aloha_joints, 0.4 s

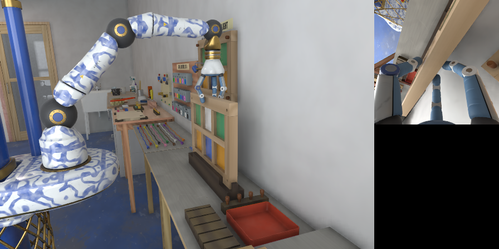R joints -6 35 -10 60 5 85 -2, 606 5 1134, -1 0 -100, 100 -1 -1, 39, tips 0 -41 147, 19 11 147, -18 10 147. Torso joints 566. Base. Camera 231 -914 1263, 27 94 -22, 96 -29 -4
[-0.101, 0.617, -0.167, 1.055, 0.094, 1.488, -0.038, 0.28, 0.000, -0.041, 0.147, 0.019, 0.011, 0.147, -0.018, 0.010, 0.147, 0.566, 0.000, 0.000, 0.000]

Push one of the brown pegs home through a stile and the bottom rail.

[-0.084, 0.593, -0.162, 1.006, 0.092, 1.555, -0.072, 0.28, 0.000, -0.041, 0.147, 0.019, 0.011, 0.147, -0.018, 0.010, 0.147, 0.566, 0.000, 0.000, 0.001]
